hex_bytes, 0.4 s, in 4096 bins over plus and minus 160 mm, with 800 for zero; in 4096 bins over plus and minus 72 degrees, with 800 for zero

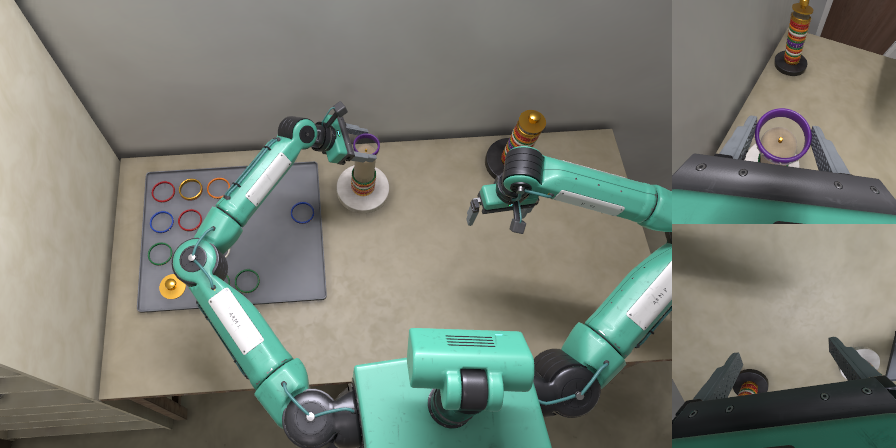R 359 1210 566, 0 100 0, -99 0 -15, 110. L 74 1272 792, 79 58 20, 24 1 -97, 67. Base. Camera 2281, 0 91 41, 100 0 0

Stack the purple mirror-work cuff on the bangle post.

8008008008008008000007658008718008008007D2800800800
